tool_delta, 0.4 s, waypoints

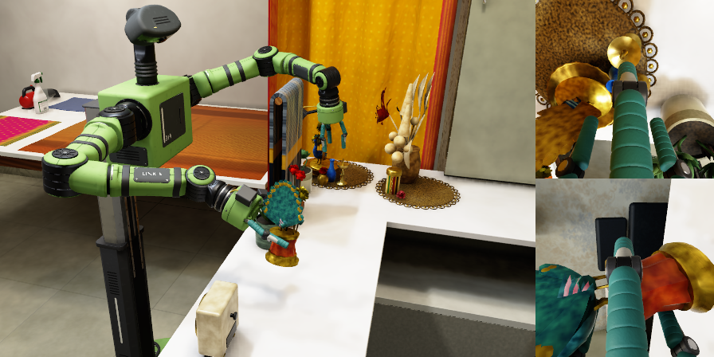R 49 521 908, 85 36 -37, -50 75 -42, 66. L 218 548 1563, 14 99 11, 15 8 -98, 60. Camera 694, 0 39 92, 100 0 0

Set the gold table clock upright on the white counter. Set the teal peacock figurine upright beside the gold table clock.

R498563576492530520490 L500499499500500500500
